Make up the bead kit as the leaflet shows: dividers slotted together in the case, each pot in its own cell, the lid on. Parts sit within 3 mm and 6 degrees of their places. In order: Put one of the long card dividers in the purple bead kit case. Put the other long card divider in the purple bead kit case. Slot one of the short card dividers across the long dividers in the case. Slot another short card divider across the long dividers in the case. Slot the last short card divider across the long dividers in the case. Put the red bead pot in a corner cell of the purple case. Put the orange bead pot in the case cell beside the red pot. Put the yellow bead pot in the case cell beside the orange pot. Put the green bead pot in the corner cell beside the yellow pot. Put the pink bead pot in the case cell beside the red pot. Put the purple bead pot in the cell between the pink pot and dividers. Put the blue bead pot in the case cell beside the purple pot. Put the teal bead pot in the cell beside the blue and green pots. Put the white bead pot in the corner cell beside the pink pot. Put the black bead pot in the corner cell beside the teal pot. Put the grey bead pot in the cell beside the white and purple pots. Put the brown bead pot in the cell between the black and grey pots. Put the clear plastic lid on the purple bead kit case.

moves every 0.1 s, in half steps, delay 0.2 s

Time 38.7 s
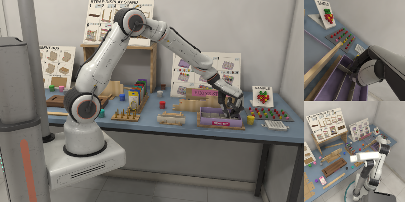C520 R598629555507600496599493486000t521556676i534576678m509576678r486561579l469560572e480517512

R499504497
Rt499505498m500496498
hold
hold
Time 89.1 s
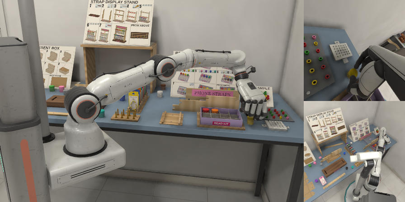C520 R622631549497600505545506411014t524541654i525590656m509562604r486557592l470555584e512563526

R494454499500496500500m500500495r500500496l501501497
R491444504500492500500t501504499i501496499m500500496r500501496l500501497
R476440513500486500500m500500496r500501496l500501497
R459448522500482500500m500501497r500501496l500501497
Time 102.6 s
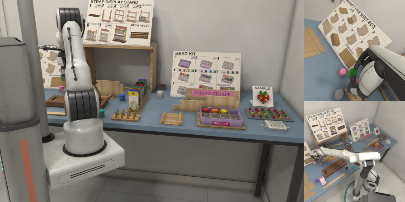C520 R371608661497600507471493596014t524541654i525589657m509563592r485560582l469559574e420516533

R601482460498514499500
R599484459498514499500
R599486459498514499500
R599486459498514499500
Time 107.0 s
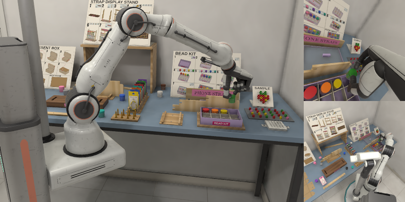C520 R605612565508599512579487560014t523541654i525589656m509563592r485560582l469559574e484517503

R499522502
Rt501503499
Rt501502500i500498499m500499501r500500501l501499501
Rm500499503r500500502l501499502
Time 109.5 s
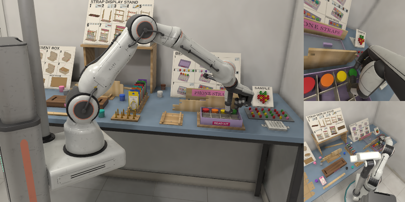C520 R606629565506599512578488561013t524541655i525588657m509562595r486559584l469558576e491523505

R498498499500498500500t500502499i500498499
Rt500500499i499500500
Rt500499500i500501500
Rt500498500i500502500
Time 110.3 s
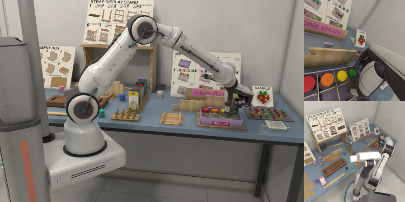C520 R606629565506599512578488562017t524539655i525591657m509562595r486559584l469558576e491523505

R498486499m500500505r500500503l501499503
R498466499i499500500l500500503
R489444498m500500502r500500503
R472434497500502500500r500500503l500500502
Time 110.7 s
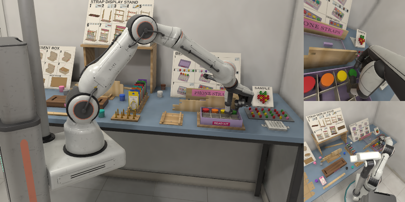C520 R606627565506599512578488562016t524540655i525593657m509561604r486558589l470555581e490522504

R447432503500500500500r500500503l501500502
R422444514r500499502
R406460528499492502500r500499502
R401472537497486501500
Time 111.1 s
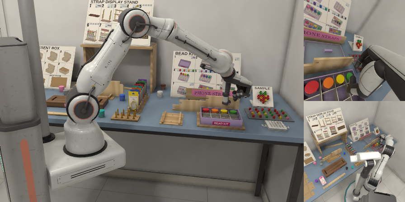C520 R598613565507599512578487561016t524540655i524593657m509561605r486558592l470555584e478513502

R401482541498484503500
R400486543498484503500
R402488544499482502500
R398488546499482502500
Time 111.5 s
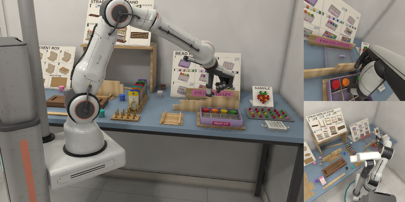C520 R577608574506599512572488568016t524540655i524593657m509561605r486557594l470555585e464507501

R399490545498482503500
R400490543500482504500
R399490545501482503500
R400490543499484502500
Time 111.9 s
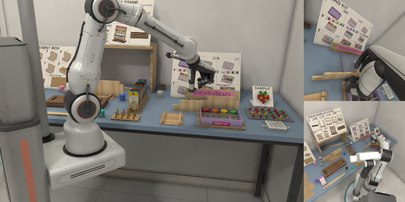C520 R556605584505599511563489577016t524540655i524593657m509561605r486557594l470555585e453504498

R399492545499484502500
R399492545499482502500
R399494545501482503500
R402494544500484504500
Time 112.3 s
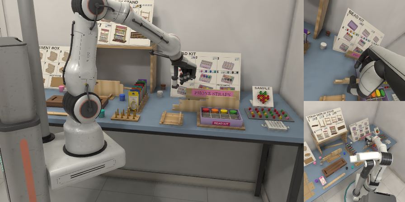C520 R534603594504599511553489584016t524540655i524593657m509561605r486557594l470555585e444502495

R402494544499482502500
R400494543499482502500
R397494544501484503500
R397496544501484503500
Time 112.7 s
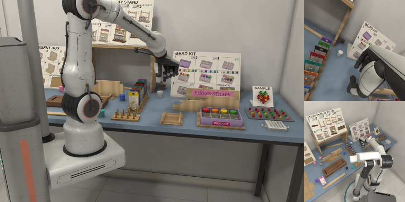C520 R512602603502599510542490590016t524540655i524593657m509561605r486557594l470555585e439502492

R400496543501482503500
R402496544501482503500
R402498544499484502500
R400498543499484502500
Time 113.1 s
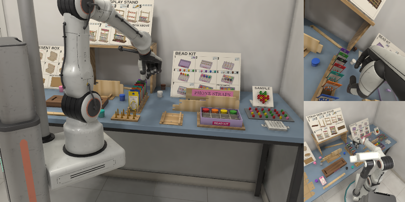C520 R490602613501600509530491595016t524540655i524593657m509561605r486557594l470555585e437502490

R400500543501484503500
R400500543501484503500
R400500543501482503500
R398500542501482503500
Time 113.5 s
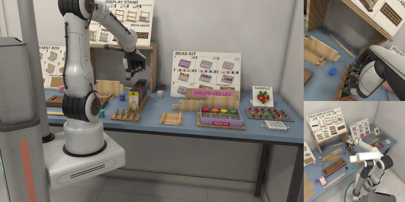C520 R468602623500600508519492598016t524540655i524593657m509561605r486557594l470555585e438502493

R401504541501484503500
R400502543502484501500
R400504543502484501500
R400504543501484503500
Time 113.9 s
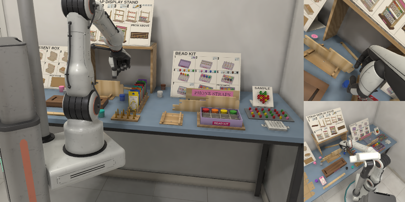C520 R447603632499600507506493600016t524540655i524593657m509561605r486557594l470555585e437503500

R400504543501484503500
R400506543502484501500
R398506542502482501500
R401506541501484503500
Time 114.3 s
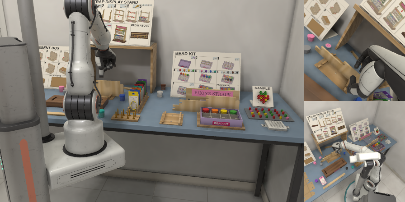C520 R425604642499600506494493600016t524540655i524593657m509561605r486557594l470555585e435504510

R400506543501484503500
R399508545501484503500
R400510543502484501500
R403510542502484501500
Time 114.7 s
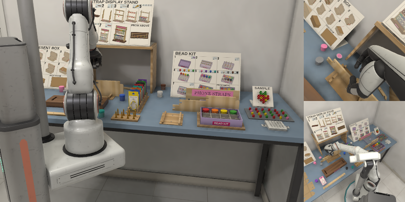C520 R403605652498600505482494598016t524540655i524593657m509561605r486557594l470555585e430509522

R403512542502484501500
R400516543501484503500
R404524540501484503500
R403532538502482501500
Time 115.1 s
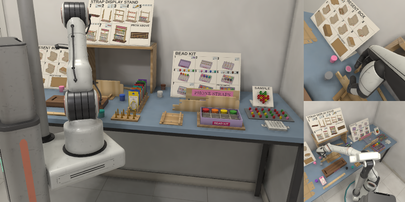C520 R381608661499600504470495595016t524540655i524593657m509561605r486557594l470555585e423516534

R416542532502484501500
R436554522502486501500
R461556514503490502500
R484550507
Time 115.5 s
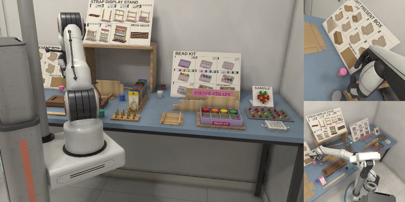C520 R362616669499600503458497591016t524540655i524593657m509561605r486557594l470555585e415526546

R499532502
R504516500501500503500
R503502499
hold
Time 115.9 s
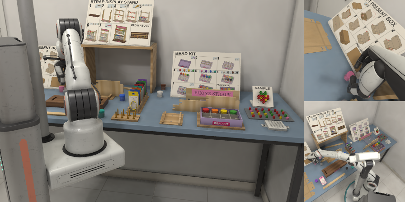C520 R358626670498600504455495589016t524540655i524593657m509561605r486557594l470555585e414529548

hold
hold
R503498499
R505498499
hold
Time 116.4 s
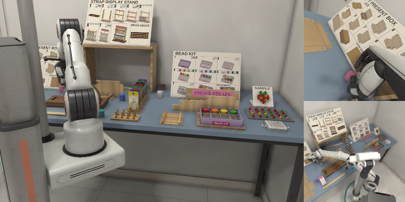C520 R358626670498600504455495589016t524540655i524593657m509561605r486557594l470555585e414529548

hold
hold
R501504498t500497500i500502500
R502510497
R502516497
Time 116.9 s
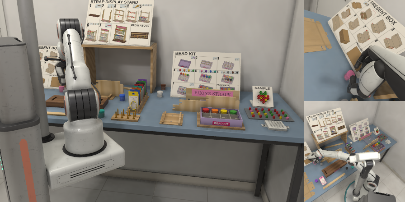C520 R359626670498600504455495589016t524540655i524594657m509561605r486557594l470555585e414529548

R503516499
R503512499
R501508498
R499504497
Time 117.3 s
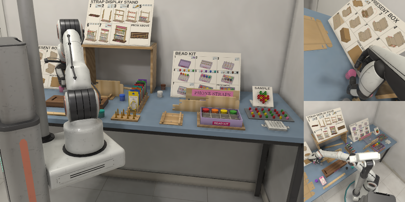C520 R359630670498600504455495589020t524537655i524595657m509562606r486557594l470555585e414530549

hold
R501498498
hold
Rt500505500i500496500
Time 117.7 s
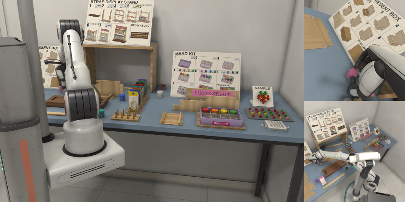C520 R359631670498600504455495589020t524537655i524595657m509562606r486557594l470555585e414530549

Rt500507500i500494500
hold
Ri501494500
Rt500498499i500497498m500500499r500500499
Rt501500498i501496497m500500496r500500496l500501497
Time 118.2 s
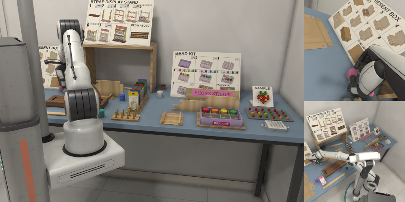C520 R359630670498600504455495589012t524543655i524590658m509561605r486557594l470555585e414530549

R501498498i501498498m500499495l501500496
R501486498t501504499i501497499m500500495r500500496l501501496
R501468498i500497500m500500495r500500496l501501496
R505446496m500500496r500500496
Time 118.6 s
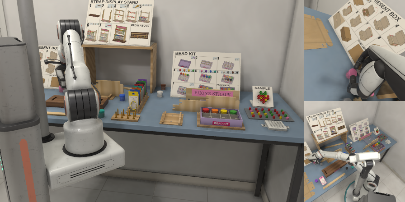C520 R359630670498600504455495589013t525541654i525589656m509561600r486557590l470556581e414530549

R515434490t500504499i500496499m500500496r499501496l500501497
R537432478m500500496r499501496l500501497
R561436464m500501497l500501497
R576444454499502502500m500501497r500502498l500501498
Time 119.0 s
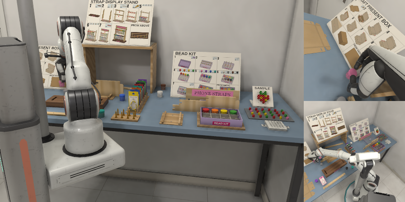C520 R363617668498600505455495589012t524542654i525589657m509561594r486558584l470557576e417524543

R582454451
R587464447
R592470448497500498500m500501500r500501499
R595476450497502498500
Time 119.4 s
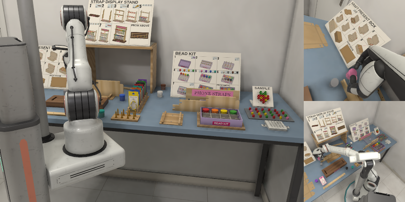C520 R380607658497600506456493590013t524542654i525589657m509562592r486559582l469558575e426513530

R598480449
R598484449
R597488451
R597490451496502500500
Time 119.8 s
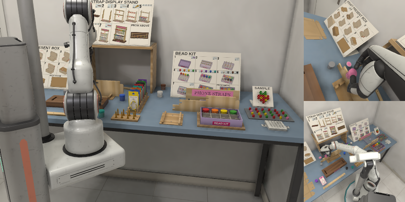C520 R401602647497600505457494590013t524542654i525589657m509563592r486560582l469558574e433507517

R599488452
R597488451
R598490449
R597490451
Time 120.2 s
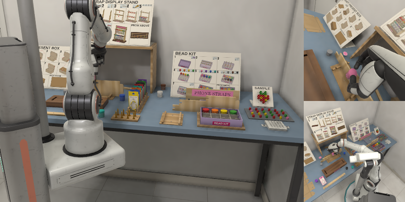C520 R422599636496600505458494591013t524542654i525589657m509563592r486560582l469558574e437504507

R596490452498502499500
R600490450
R597490451
R600490450
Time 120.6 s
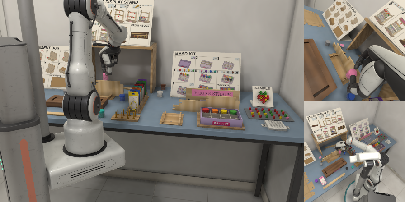C520 R443597626496600505459494591013t524542654i525589657m509563592r486560582l469558574e439502499

R597490451496502500500
R600492450
R597494451
R600494450
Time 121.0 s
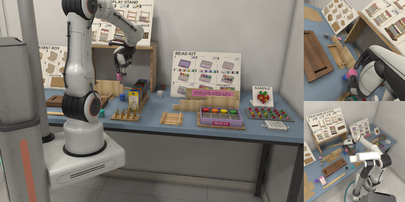C520 R464595615495600505460494591013t524542654i525589657m509563592r486560582l469558574e440502495

R597496451497502498500
R600500450
R601502448
R598506449497502501500
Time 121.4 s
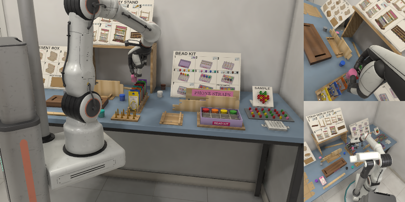C520 R485594604496600505461494592013t524542654i525589657m509563592r486560582l469558574e443502496

R600510450
R600512450
R597512451
R597512451
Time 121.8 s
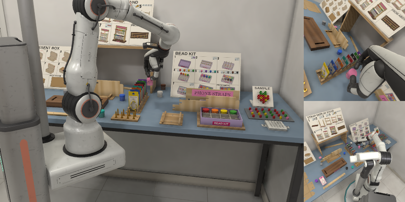C520 R506596593495600505462494592013t524542654i525589657m509563592r486560582l469558574e450504499

R595514450497502498500
R595514450
R598514449497502501500
R597514451
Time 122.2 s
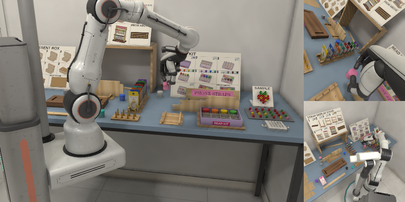C520 R527599582495600504462495593013t524542654i525589657m509563592r486560582l469558574e461507502

R595514450
R595516450
R594518451498502499500
R592524450
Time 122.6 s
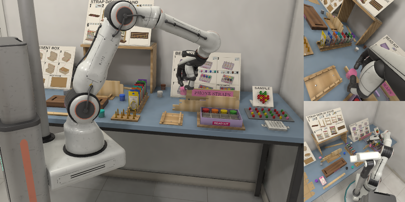C520 R548602572494600504463494593013t524542654i525589657m509563592r486560582l469558574e476513503

R587530452
R569542462499502497500
R551552472
R526550488
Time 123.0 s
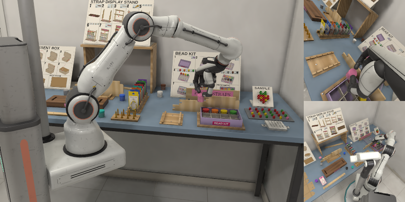C520 R567609562494600503464495593013t524542654i525589657m509563592r486560582l469558574e491522503

R509542496
R498522499
R496506500
hold
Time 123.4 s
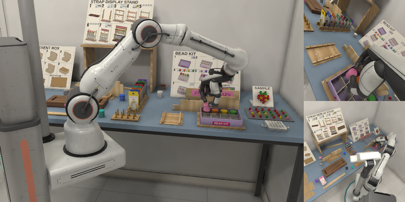C520 R571618560494600503464495593013t524542654i525589657m509563592r486560582l469558574e495526503

hold
hold
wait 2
R496498500
hold
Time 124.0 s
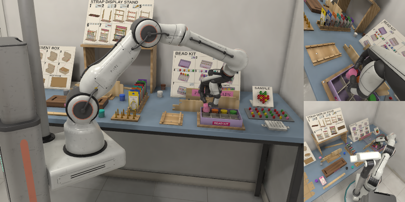C520 R571618560495600503464495593013t524542654i525589657m509563592r486560582l469558574e495525503

hold
hold
R500504500
R500510500502500501500
R499518502
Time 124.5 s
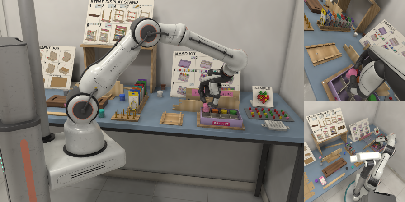C520 R570618560495600503464495593013t524542654i525589657m509563592r486560582l469558574e494525503

R499522502
R499524502
R498524499
R499524497
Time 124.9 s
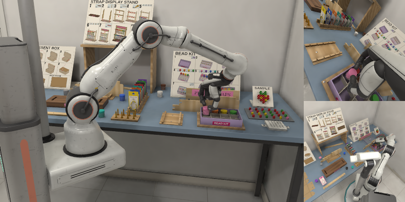C520 R570623561494600504464494593013t524542654i525589657m509563592r486560582l469558574e496527504

R498522499
R498516499
R498510499
hold
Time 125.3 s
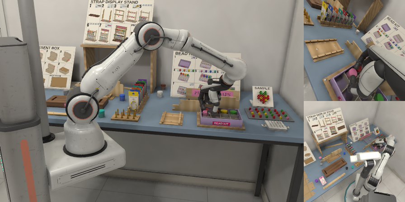C520 R570628561494600504464494593013t524542654i525589657m509563592r486560582l469558574e497528504

R498500499
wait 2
Rt500502499i500498499
Rt500500499i500499500
Rt500499500i500501500
Rt500498500i500502500
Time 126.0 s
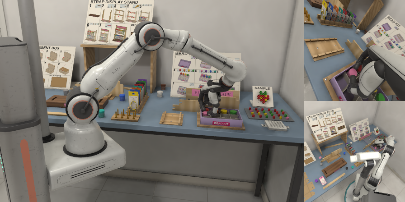C520 R570629560494600504464494593013t524542654i525589657m509563592r486560582l469558574e498529504

Rt500497500i500503500
Rt500499501i500504500m500499505r500499503l500499502
Rm500499508r500500505l500500504
Rt500501500i499501499m500499510r500499506l500499505
